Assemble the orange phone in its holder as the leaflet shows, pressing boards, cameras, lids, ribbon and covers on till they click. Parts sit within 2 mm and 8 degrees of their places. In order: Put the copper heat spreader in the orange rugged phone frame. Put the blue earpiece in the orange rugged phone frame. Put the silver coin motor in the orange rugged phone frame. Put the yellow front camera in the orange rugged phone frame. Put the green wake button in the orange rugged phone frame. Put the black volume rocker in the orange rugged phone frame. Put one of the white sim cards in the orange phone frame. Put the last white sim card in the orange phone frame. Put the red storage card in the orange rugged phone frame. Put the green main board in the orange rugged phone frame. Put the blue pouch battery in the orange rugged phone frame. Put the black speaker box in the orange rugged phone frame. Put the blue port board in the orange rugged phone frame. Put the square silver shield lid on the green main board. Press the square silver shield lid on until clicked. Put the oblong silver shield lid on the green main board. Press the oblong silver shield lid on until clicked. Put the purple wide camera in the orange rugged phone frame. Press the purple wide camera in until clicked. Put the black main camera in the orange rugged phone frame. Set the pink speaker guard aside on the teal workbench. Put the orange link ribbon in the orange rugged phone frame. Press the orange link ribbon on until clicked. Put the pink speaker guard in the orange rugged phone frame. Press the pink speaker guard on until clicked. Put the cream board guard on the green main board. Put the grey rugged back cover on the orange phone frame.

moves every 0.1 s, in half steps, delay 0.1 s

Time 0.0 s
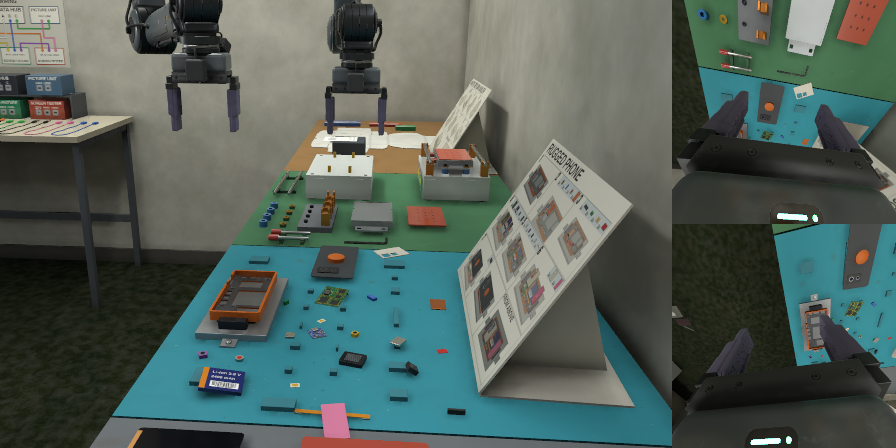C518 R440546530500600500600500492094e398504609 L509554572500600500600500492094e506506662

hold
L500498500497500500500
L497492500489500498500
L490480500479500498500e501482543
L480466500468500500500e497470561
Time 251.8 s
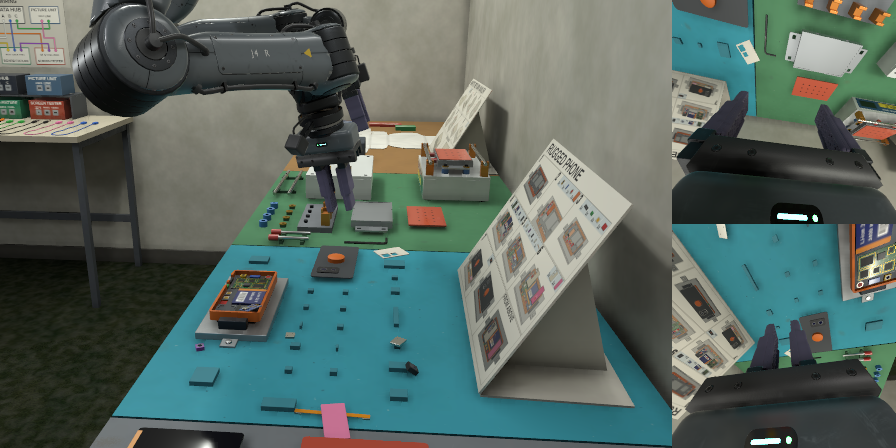C518 R506569496525596512406521527020e441513427 L514552585534594498507500600094e405507588

R566480482494504492500e455534589
R548490463493508497500e452524588
R525502445491510504500e453516585
R498516435491510511500e454508584
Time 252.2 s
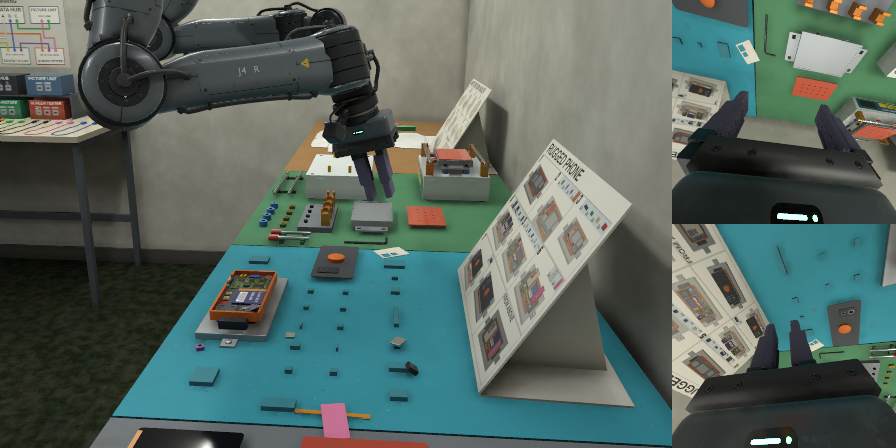C518 R519566491529596507408525530020e430519449 L514552585534594497507500600094e405507588

R478526435493508517500e455502579
R459532436492508520500e458496572
R446534442494508522500e463492561
R440534450496506522500e470490554
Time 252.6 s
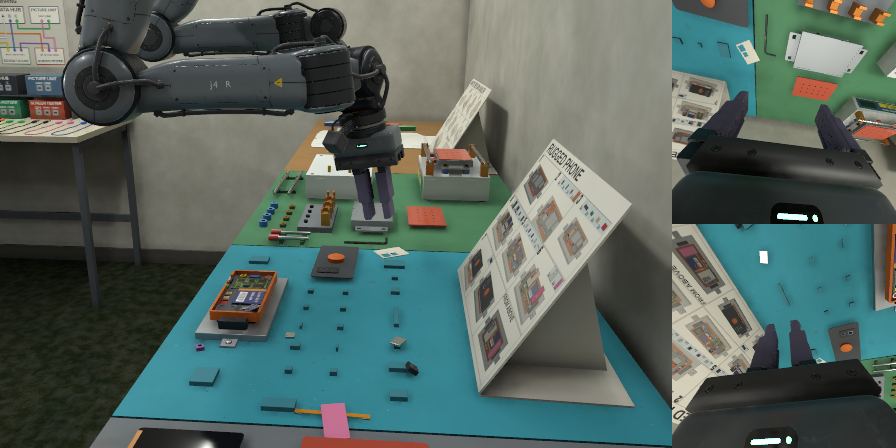C518 R513572477515599501407514535020e421519466 L514552585534594497507500600094e405507588

R440530461500504520500e475488545
R449522473499504516500e479490532
R463514482498502511500e485494520
R480508490499500506500e494496512
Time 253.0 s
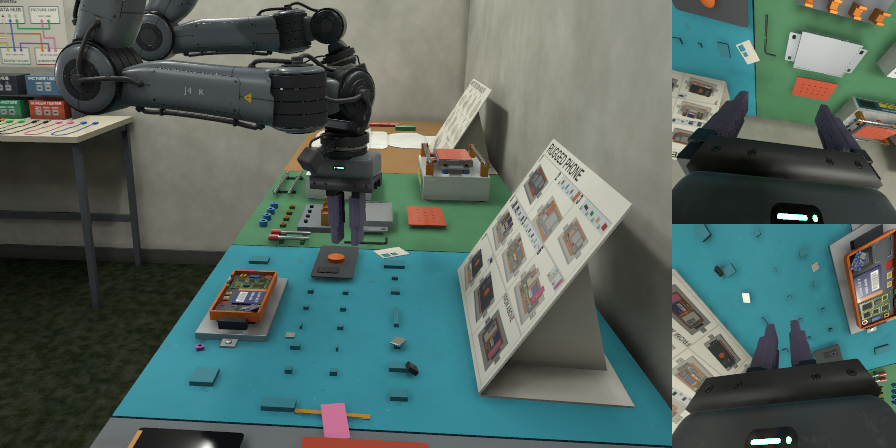C518 R501578469502600500407502538020e416517474 L514552585534594497507500600094e405507588

Re500498503
R500500500
hold
hold
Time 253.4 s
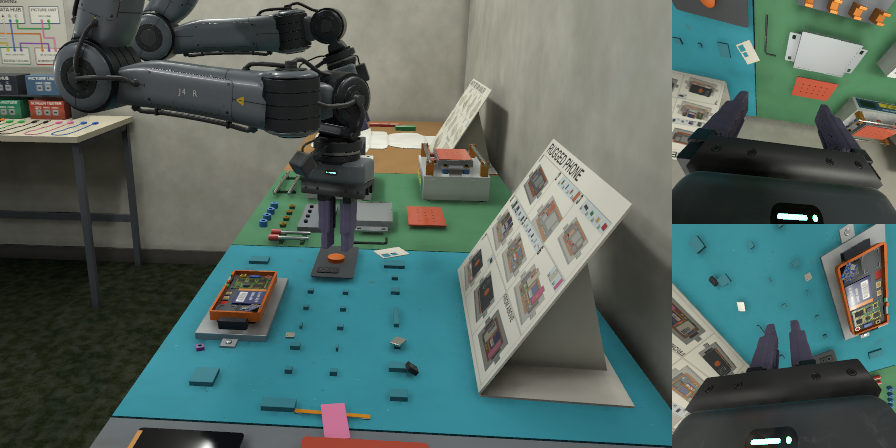C518 R500579469500600500407500538020e416517475 L514552585534594497507500600094e405507588

hold
R500500500501502502500
hold
hold
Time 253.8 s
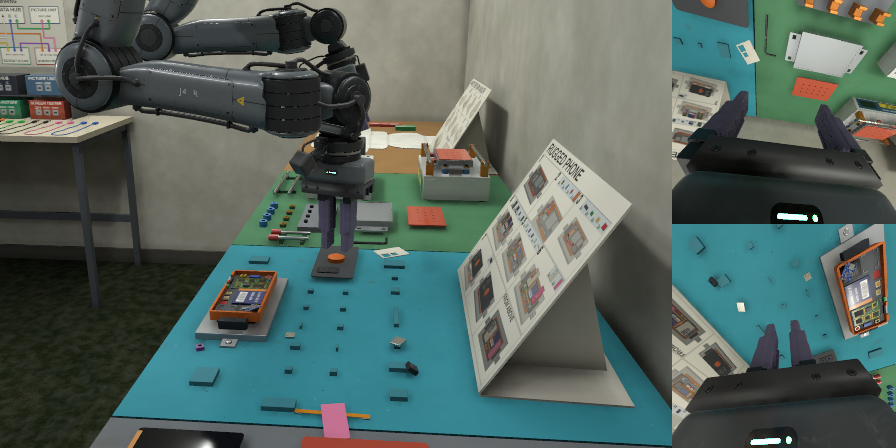C518 R500578469500600500408499538020e417517476 L514552585534594497507500600094e405507588

hold
R491506501499502498495
R482512506498506497500
R467522506497514495500
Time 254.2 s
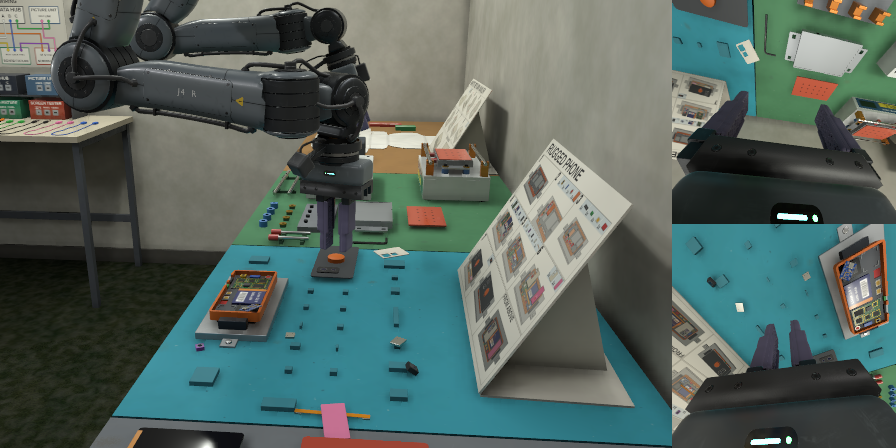C518 R498580469501600499409501540020e414516470 L514552585534594497507500600094e405507588

R457532511496518491500
R449538514496520491500e471452312
R444540515497520490500e498442332
R441542520499522488500e527444353
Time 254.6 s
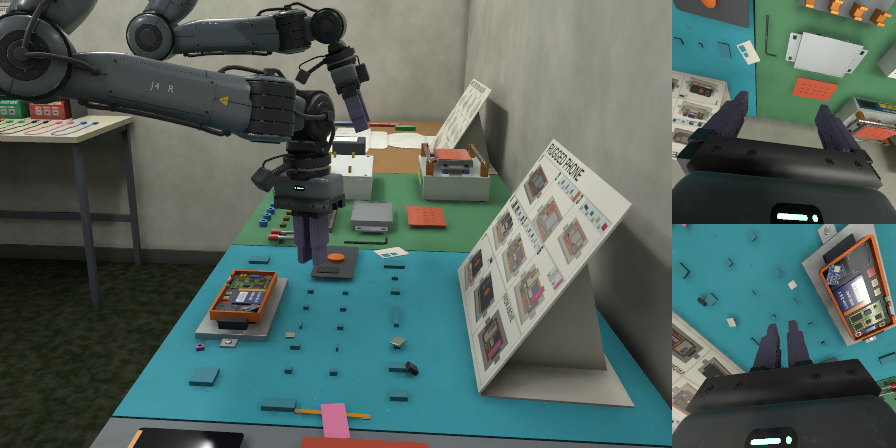C518 R487588472507600495416508553015e409507433 L514552585534594497507500600094e405507588

R437544515496524488500e546456386
R438544513496524488500e549474428
R437544515497522490500
R453532509497518490500
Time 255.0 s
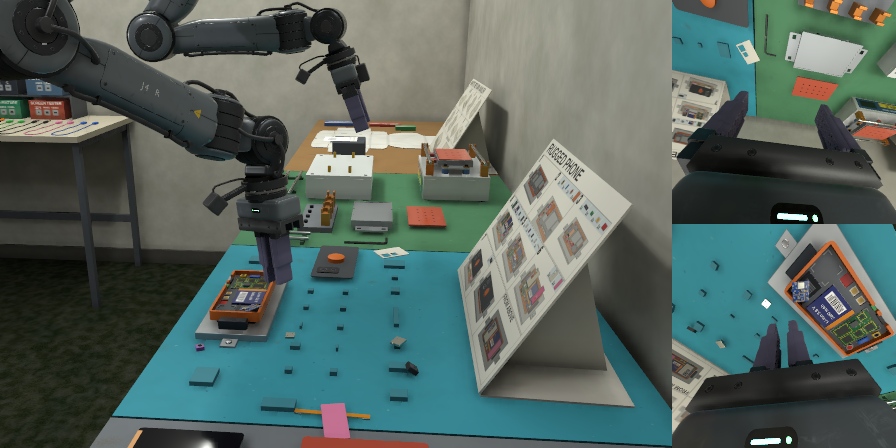C518 R474597475514599490428517567015e420501416 L514552585534594498507500600094e405507588

R472520505498510494500
R487510502499504498500
R496502501499502498500
hold
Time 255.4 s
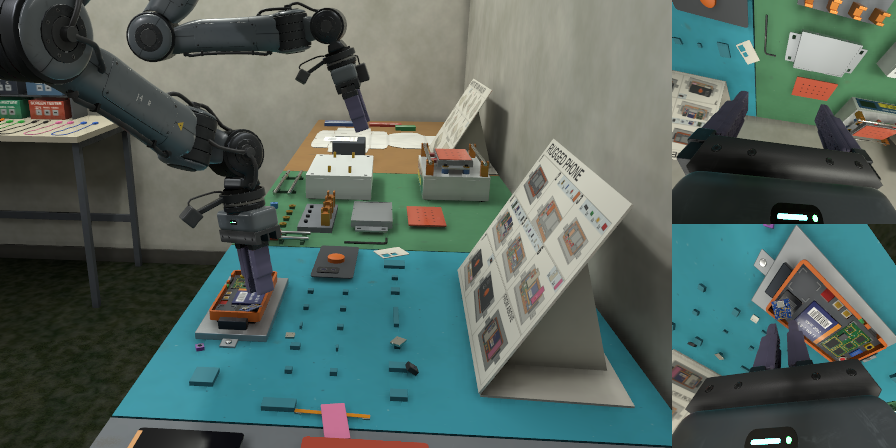C518 R469600476516598489432520570015e422502416 L514552585534594497507500600094e405507588

hold
R495504496
R489506491500500503500
R483510483498500504500
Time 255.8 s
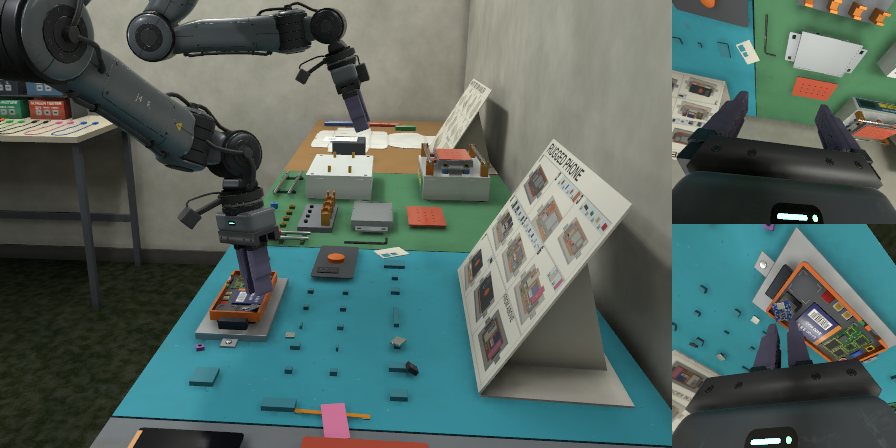C518 R468601475516598488432519570015e421501415 L514552585534594497507500600094e405507588

R483514480498500504500
R488514484
R494512492498500501500
R500510497
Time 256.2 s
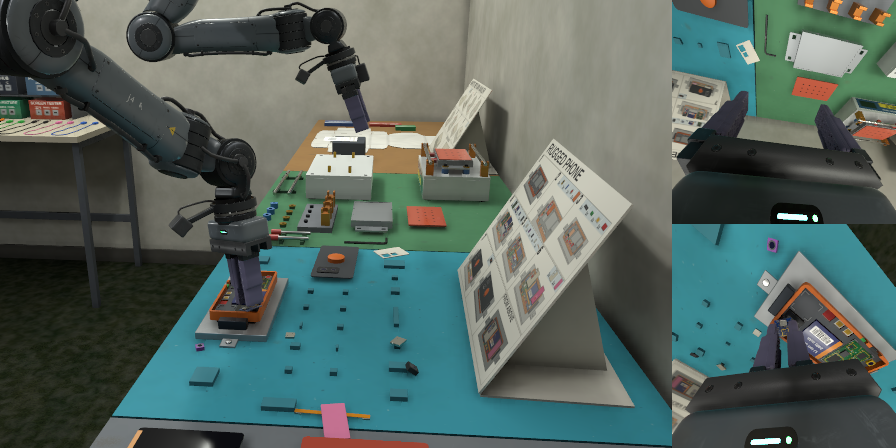C518 R466604471514598487431519570015e420501415 L514552585534594497507500600094e405507588

R501508502
R500504500
hold
hold
R500500500500500500485
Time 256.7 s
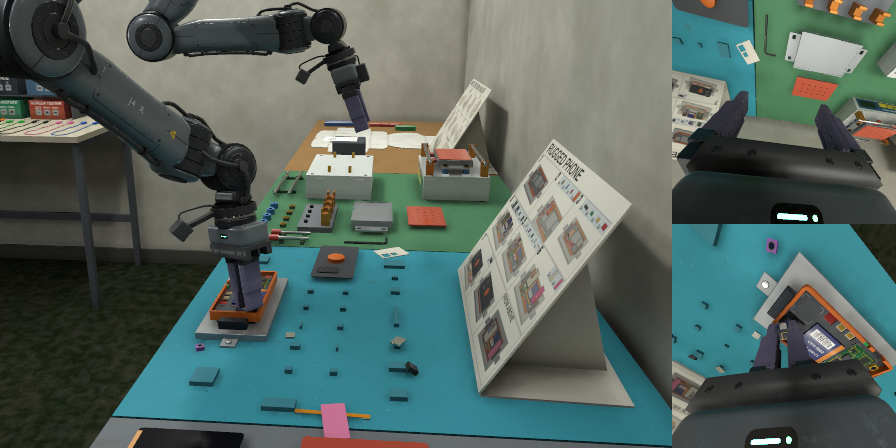C518 R466605471514598486431519570015e420501416 L514552585534594497507500600094e405507588

hold
hold
hold
hold
hold
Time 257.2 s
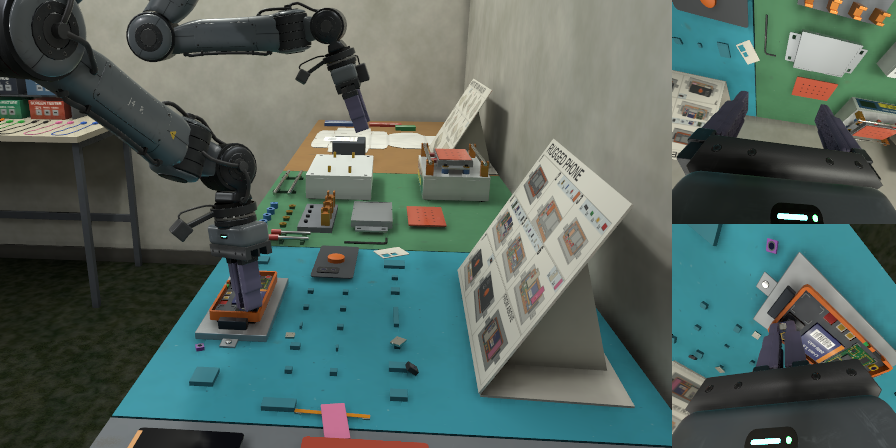C518 R466605471514598486431519570010e420501416 L514552585534594497507500600094e405507588

hold
R500498500
R500494500
R500490500
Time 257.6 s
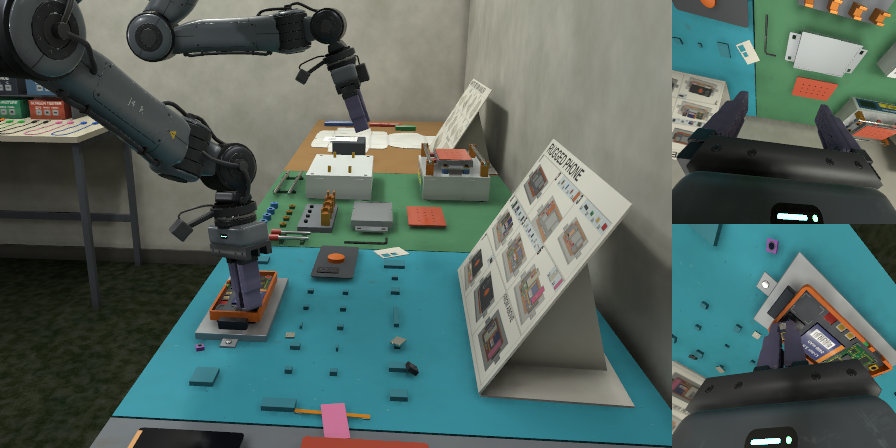C518 R466604471514598486431519570009e420501415 L514552585534594497507500600094e405507588

R498486501501498502500
R496486501500492503500
R490490503502478506500
R481496504504460512500
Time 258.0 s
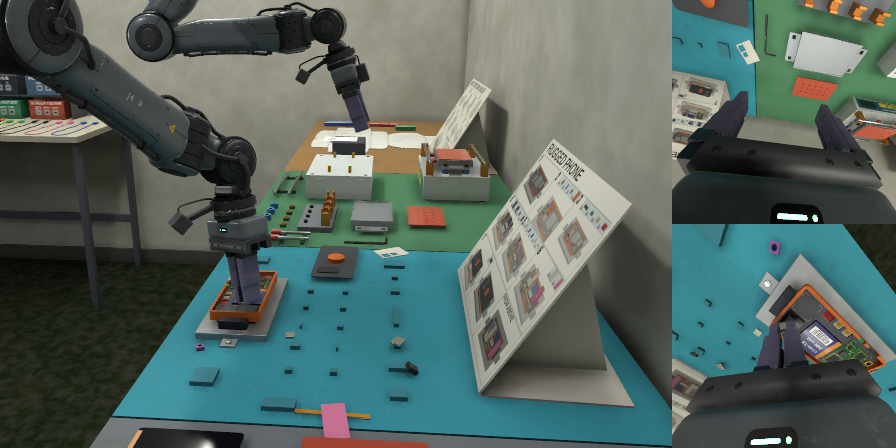C518 R465602472513598487428518567009e420499413 L514552585534594497507500600094e405507588

R472500503506444518500
R467502506508436519500
R467504506509438516500
R473508504509446513500
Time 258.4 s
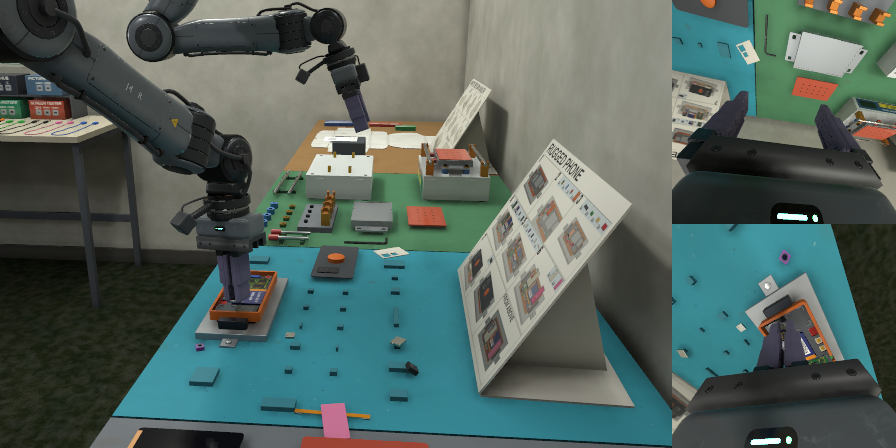C518 R459602472505600495405506531009e420496409 L514552585534594497507500600094e405507588

R484508502507462510500
R491506501503482505500
R497504502
R498502501
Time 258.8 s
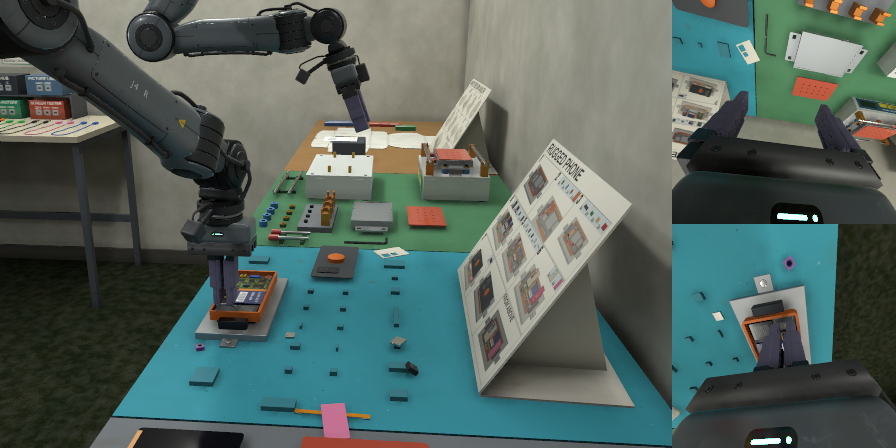C518 R456603473500600500400500508009e422495408 L514552585534594497507500600094e405507588

R500500500500500500500
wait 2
R502502499
hold
R502504499
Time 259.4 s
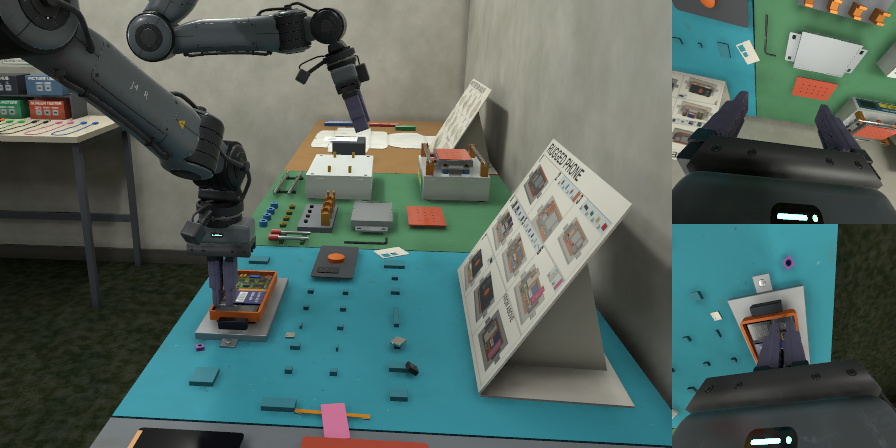C518 R456603473499600500400499508009e422495408 L514552585534594497507500600094e405507588

R500506500
R500508500
R500510500
R500512500
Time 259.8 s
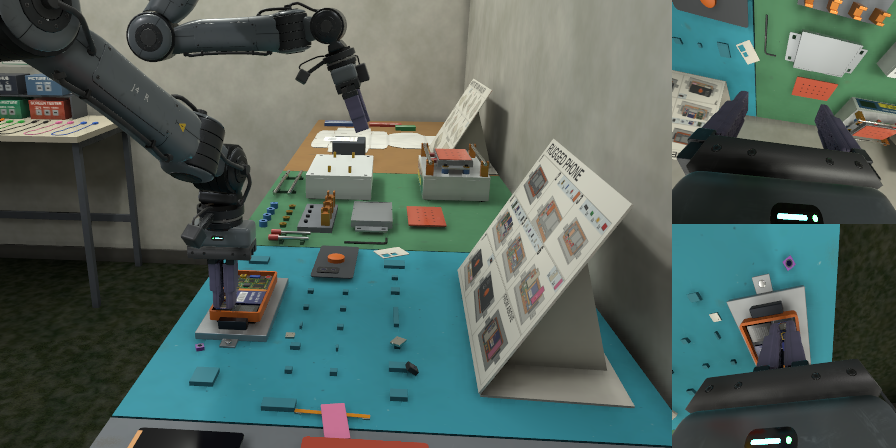C518 R456605473499600500400499508009e422496409 L514552585534594497507500600094e405507588

R500512500
R500510500
R500512500
R500514500
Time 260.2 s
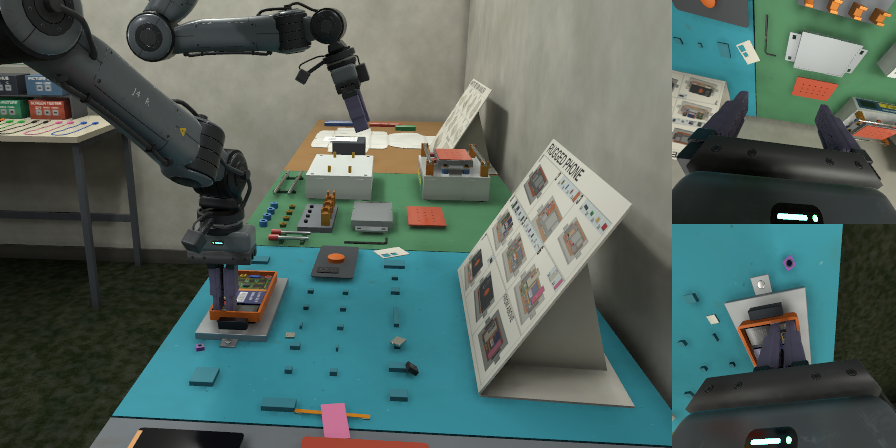C518 R456606473499600500400500508009e422497410 L514552585534594497507500600094e405507588

hold
R502514499
hold
R500512500
R500508500
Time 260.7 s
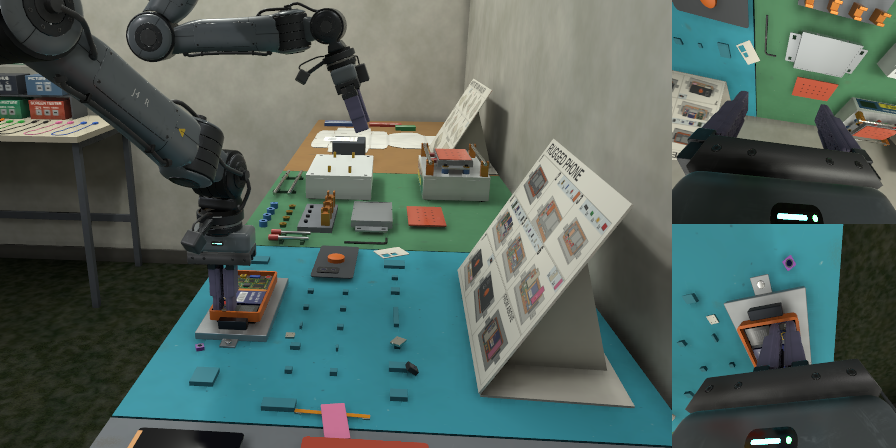C518 R456606473500600500400500508009e422497409 L514552585534594497507500600094e405507588

R500506500
R502504499
R502502499
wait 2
R500502500500500500510
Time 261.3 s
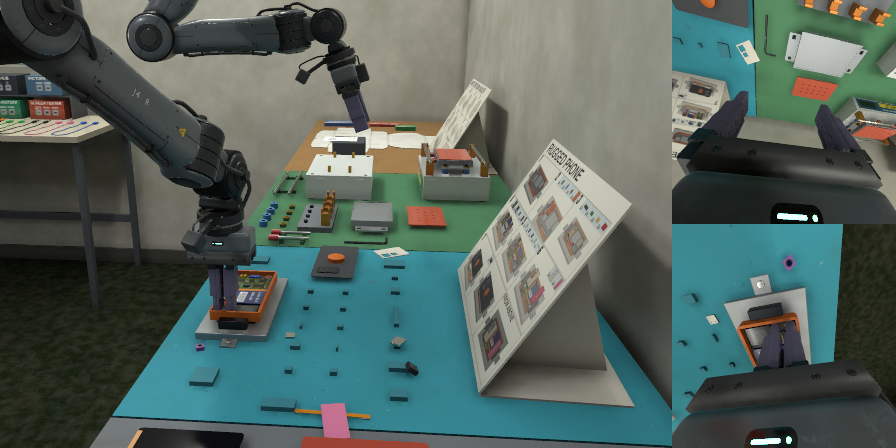C518 R456606473499600500400499508009e422497409 L514552585534594497507500600094e405507588

R500502500500500500503
hold
hold
R500500500
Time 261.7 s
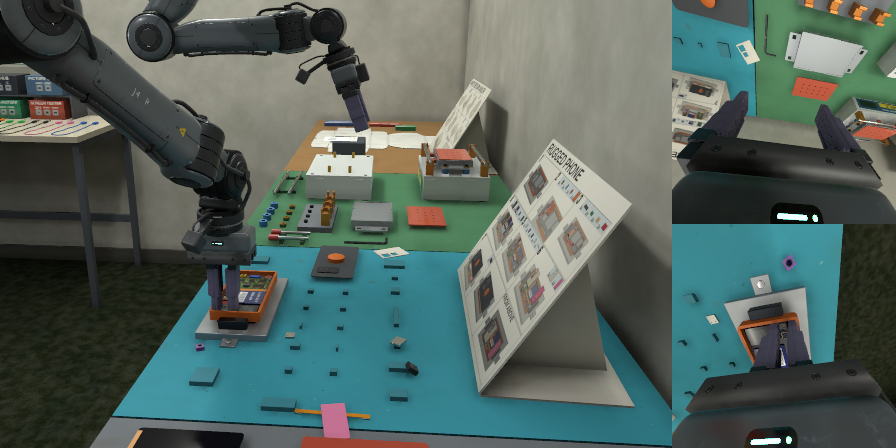C518 R456606473499600500400499508012e422497409 L514552585534594497507500600094e405507588

R500496500
R500488500
R500482500
R503482498500504500500
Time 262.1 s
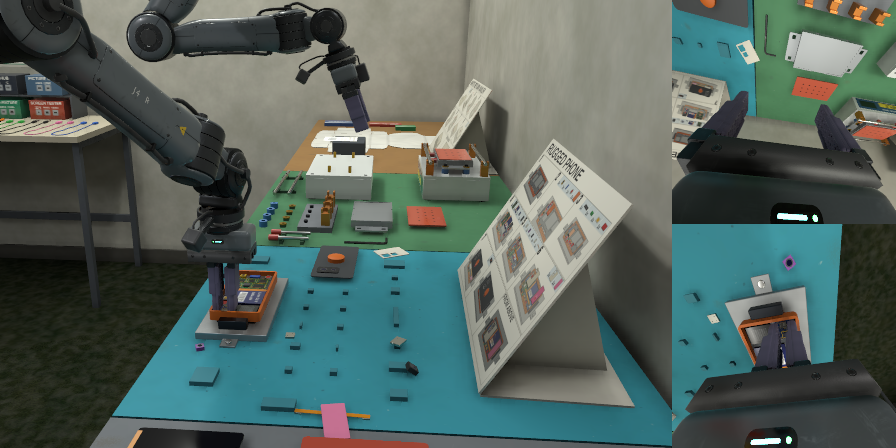C518 R456605473499600500400499508012e422496408 L514552585534594497507500600094e405507588

R506486498500510500500
R515492494500524500500
R527498493500546500500
R541502488500564500500
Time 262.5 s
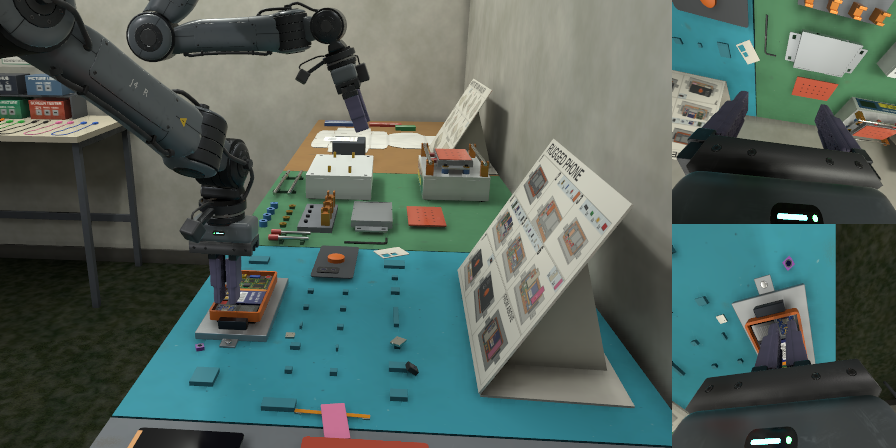C518 R458602472500600500402499517012e420495409 L514552585534594497507500600094e405507588

R548502485500576500500
R552502483500582500500
R552502483500584500500
R552502483500586500500
